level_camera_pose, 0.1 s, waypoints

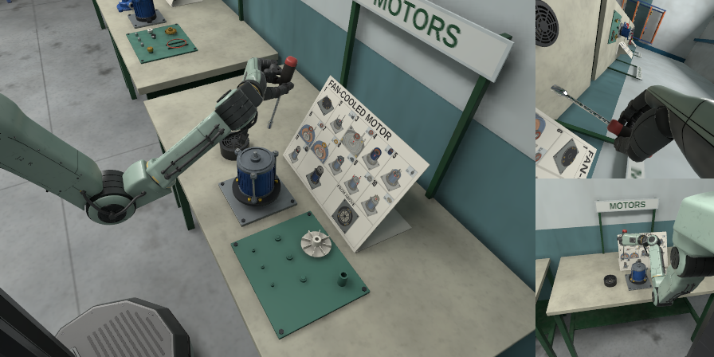R 41 534 869, 79 29 54, -53 -12 84, 19, tips 20 37 148, 30 75 150, 8 77 150, -13 52 68. Base. Camera 835, 0 72 69, 100 0 0
R510633467579529554447488584019t500500500i500500500m500500500r500500500 B500500500

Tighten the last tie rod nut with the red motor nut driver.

R510630457569520569431492572005t504536485i497481493m499480491
